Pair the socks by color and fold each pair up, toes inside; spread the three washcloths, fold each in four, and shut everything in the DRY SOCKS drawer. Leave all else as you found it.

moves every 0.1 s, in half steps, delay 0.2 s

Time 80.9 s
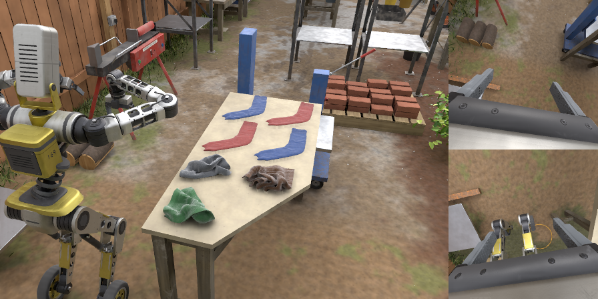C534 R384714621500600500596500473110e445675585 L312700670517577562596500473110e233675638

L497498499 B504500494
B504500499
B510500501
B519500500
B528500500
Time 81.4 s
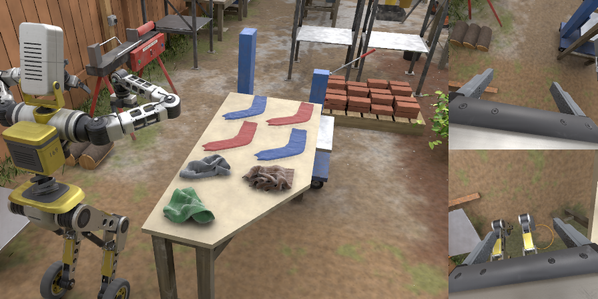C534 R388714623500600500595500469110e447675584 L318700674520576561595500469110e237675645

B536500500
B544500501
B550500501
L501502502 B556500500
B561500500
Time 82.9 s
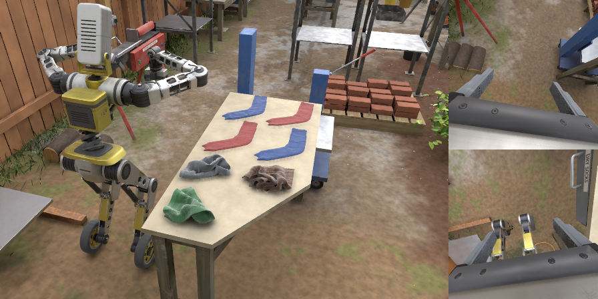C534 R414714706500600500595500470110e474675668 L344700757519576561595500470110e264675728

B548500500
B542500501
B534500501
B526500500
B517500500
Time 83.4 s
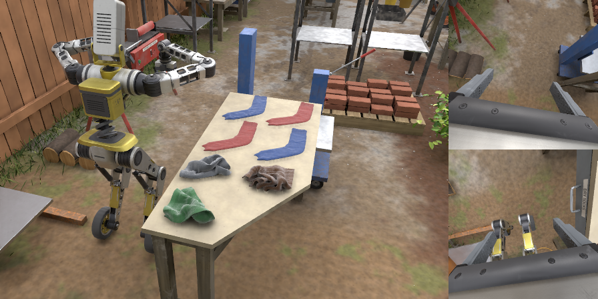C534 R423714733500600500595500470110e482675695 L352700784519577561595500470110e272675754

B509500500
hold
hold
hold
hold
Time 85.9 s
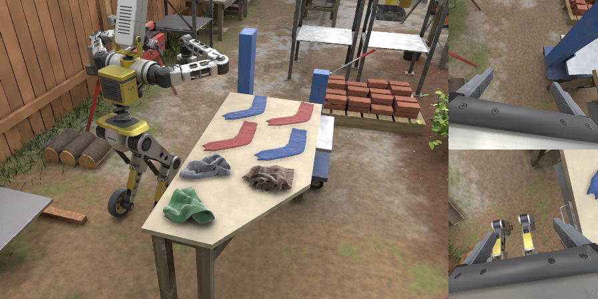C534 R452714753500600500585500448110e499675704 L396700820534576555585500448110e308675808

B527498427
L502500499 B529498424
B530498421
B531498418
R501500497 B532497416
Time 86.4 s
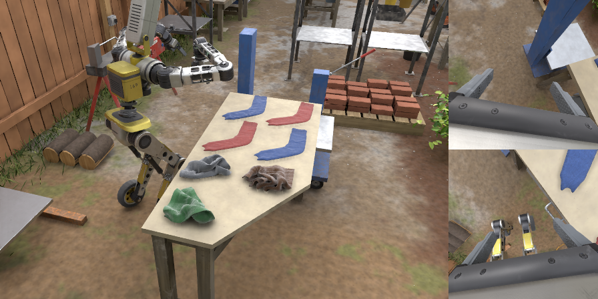C534 R472714742500600500568500427110e505675682 L437700821547576544568500427110e347675833

B532497415
B532497415
B532498414
B532498415
B532498416
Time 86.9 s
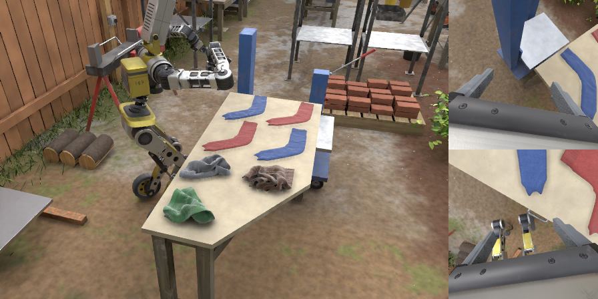C534 R491714722500600500542500409110e504675655 L482700809558577527542500409110e401675848

B531497418
B530497420
R500500500 B529498423
B528499426
B526499430
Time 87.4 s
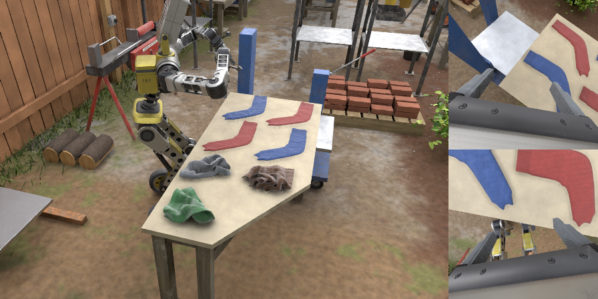C534 R503714698500600500512500401110e495675631 L521700784564577508512500401110e456675846

B525498434
B523498439
B521499444
B519499450
L498498501 B517499455
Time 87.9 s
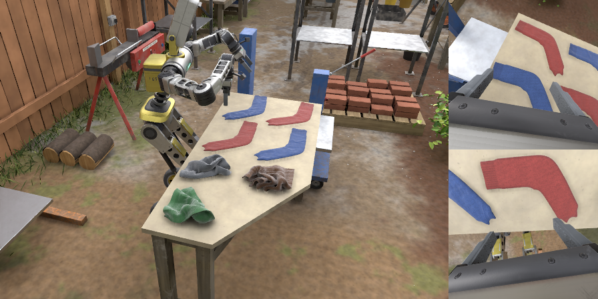C534 R507714677500600500487500401110e481675613 L546700755564577492487500401110e500675831

B514499461
R501500502 L498500501 B512500468
B510500475
B507500481
L501500502 B504500488
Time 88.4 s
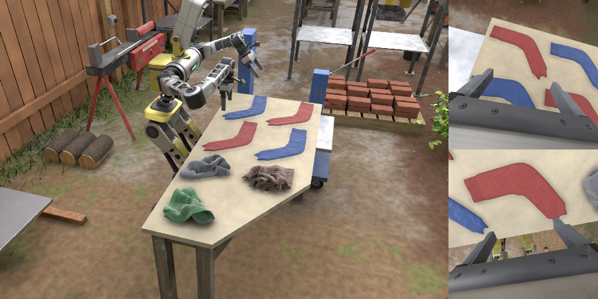C534 R507714664500600500472500404110e471675604 L556700736562576482472500404110e524675816

hold
hold
hold
R500500500
hold
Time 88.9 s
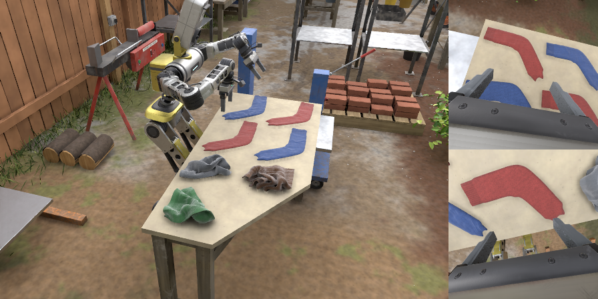C534 R507714662500600500469500405110e469675603 L558700732561576481470500405110e529675813

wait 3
B501500500
hold
B502500501
B503500501
B503500501
B503500501
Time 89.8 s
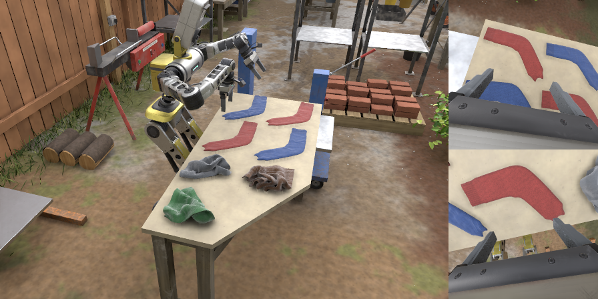C534 R507714662500600500469500405110e469675603 L559700732561576481470500405110e529676813

B503500501
B504500501
B505500501
B505500501
B498500499
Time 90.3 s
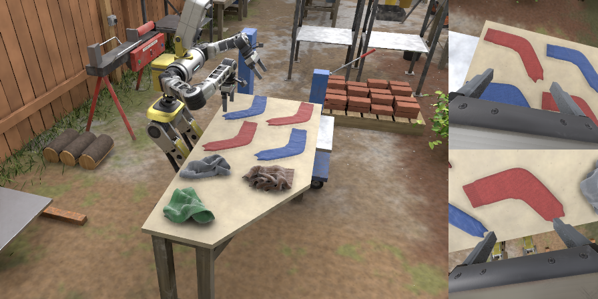C534 R509714662500600500470500405110e472675602 L560700732562576481470500405110e531675813

B493500498
B491500498
hold
hold
hold
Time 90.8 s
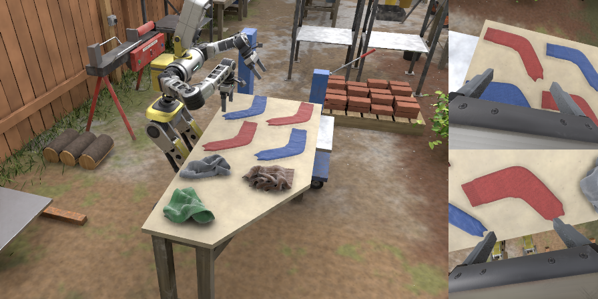C534 R507714662500600500469500405110e469675603 L558700732562576481470500405110e529676813

hold
hold
hold
hold
hold
hold
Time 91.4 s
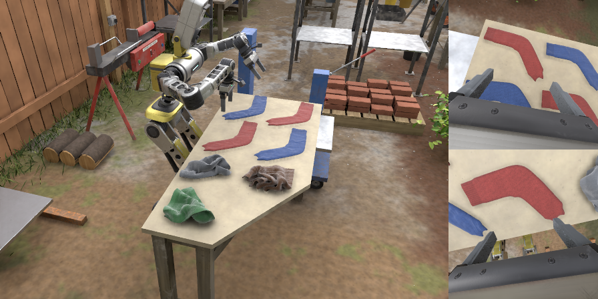C534 R507714662500600500469500405110e469675603 L558700732561576481470500405110e529675813

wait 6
B499500500
B496500499
B494500499
B495500499
R500500500500500500490 L503500501500500500460 B501500500
R508500502500506500500 L511502502500500500460
R515502505502514499500 L523502506500500500460
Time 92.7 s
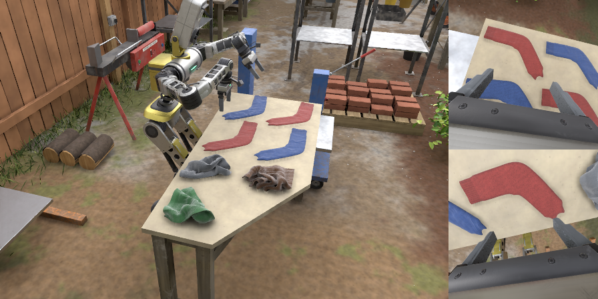C534 R505714663500600500469500405110e467675603 L556700733561576480469500405110e527675813

R521500510503524498500 L534502511500500500486
R528500513503530498500 L545502514
R536502515504534499500 L552506514
R536502515505534497500 L550506515
R533502514505534497500 L548506514
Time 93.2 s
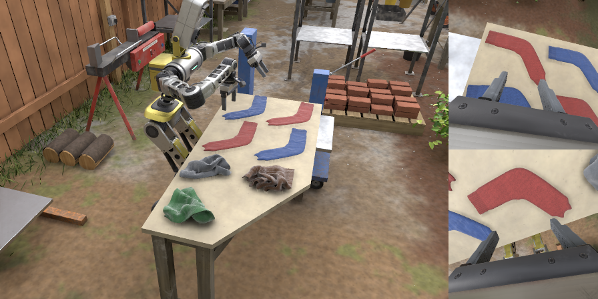C534 R511714665501600502452502412100e470675605 L566700735561577480470500405060e527677815

R531504515505534497500 L548508511
R534504516503534498500 L548510511500498500500
R534504516503534498500 L546512513
R534504516505532497500 L545512514
R535504517505532497500 L545514514
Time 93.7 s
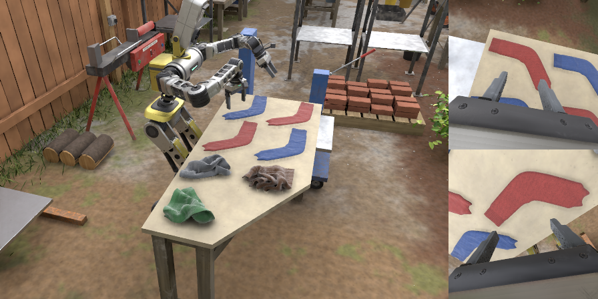C534 R520715669505600505427507432100e476675608 L579702738561577481470500405060e526679816

R535504517505534497500 L544514512
R534506519503534498500 L544516512
R533506517503534498500 L541516511e500500500
R535506517505534497500 L541518511
R535506517505534497500e516492518 L540516510
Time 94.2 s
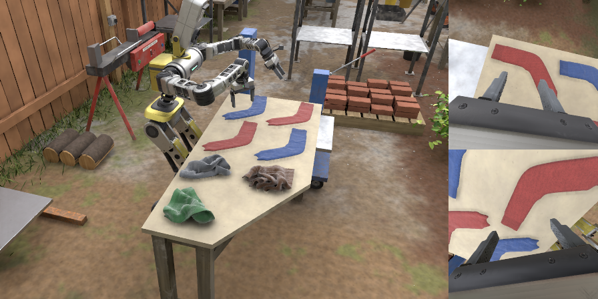C534 R530716673509599507410511459100e481675613 L591706742561577481470500404060e527682816

R535506517505534497500e518494520 L540520510
R534506519505534497500 L538520511500498500500
R534508519505534497500 L538520511
R535508517503532498500 L537520509
R536508519503532498500 L535522510
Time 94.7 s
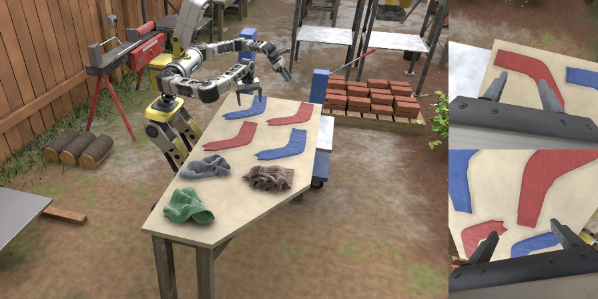C534 R539718678514599508402514490100e486674618 L602712745561577481471500404060e528683814

R535510520505534497500 L535522510
R535510520505534497500 L533522510
R534510519505534497500 L532522508
R536508519505534497500 L532522508
R536510519508532497500 L533524510
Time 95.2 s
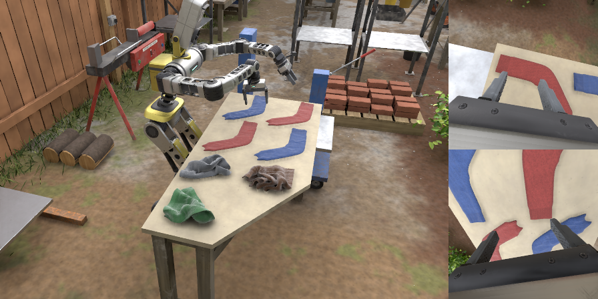C534 R549721683518598507404516522100e492675625 L611717747561577481471500404060e530685811

R536514522509532496500 L532524508
R536518522509532496500 L529526507
R534522523511532495500 L529528507
R537528524513532494500 L529532507
R537532524513532494500 L528536506
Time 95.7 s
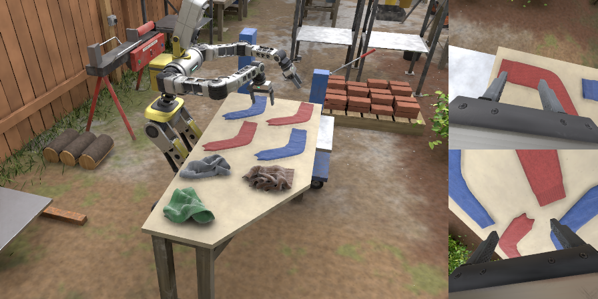C534 R558724689523597508416515551100e496677632 L619724750561577482471500404060e531688808

R537536524511530495500 L527538509
R536538526511530495500 L526538507
R536542526514532496500 L524542508e507512481
R538544525514532496500 L523544506e507508481
R538548525513532494500 L523544506e506514480
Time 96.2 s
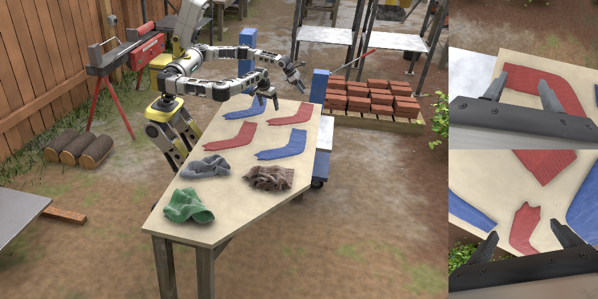C534 R568734696530595511435512575100e500683638 L627734751561577481471500404060e533692803

R536550526513530494500 L522544505
R536548526513530494500 L522546505
R536548526511530495500 L522546505
R531542522509526496500 L516540506
R523530516507520496500 L512528504
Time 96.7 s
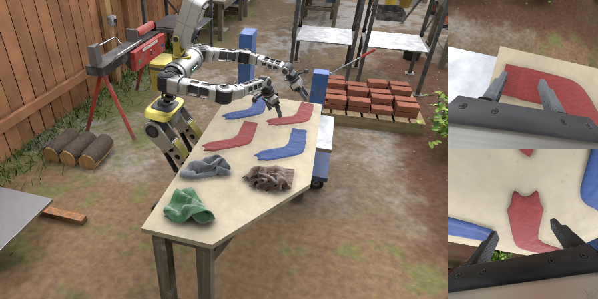C534 R578747703537592513460503592100e503691648 L633747753561577482471500404060e535696797

R512516507 L506514501
R504506502502504499500
L500500500
hold
hold
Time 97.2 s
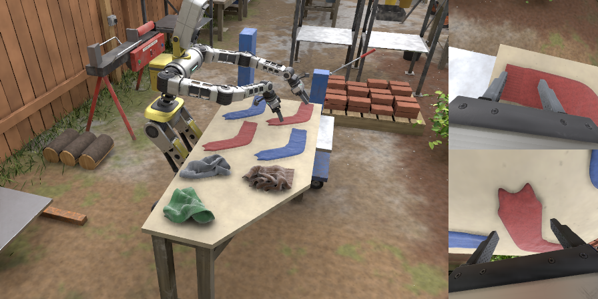C534 R582753706541591512472500596100e504695655 L635752754561577481471500404060e536699792

R500504500 L499504498
R503510501 L499510498
R504518502 L501520497
R506524501 L501524497
R506526501 L498526497
R506526501 L498526497
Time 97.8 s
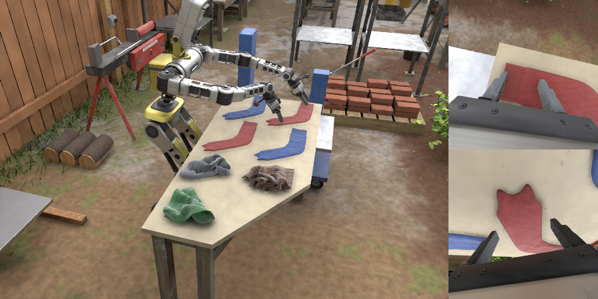C534 R583755706541591512472500596100e504696656 L635754753562577482471500404060e536700791

R504522502 L499522496
R504516502 L501516497
R501508502 L500508500
hold
hold
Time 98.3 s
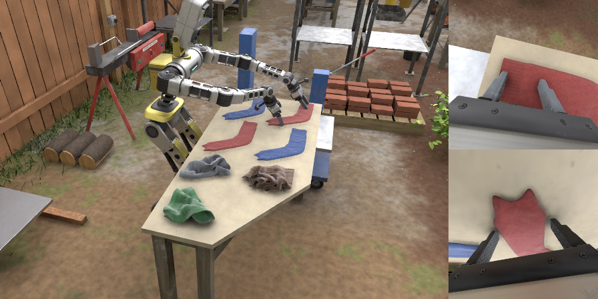C534 R584760706541591512472500596100e504699659 L635760752562577481471500404060e536703789

R500502500500500500494 L496506493500500500494
L496506486
R502500499500500500494 L493506483
L493506483501500502494
R502500499500500500494 L495506484
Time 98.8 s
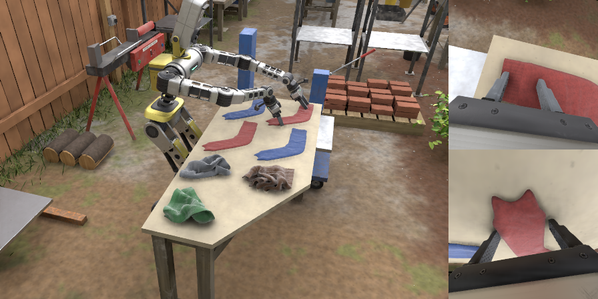C534 R584761707541590512472500596089e504699659 L634759751562576481471500404054e535703789

L496506486499500503494
R500500500500500500494 L496506491
L497506495501500502494
R500500500500500500494 L497506495
L498506497501500502494
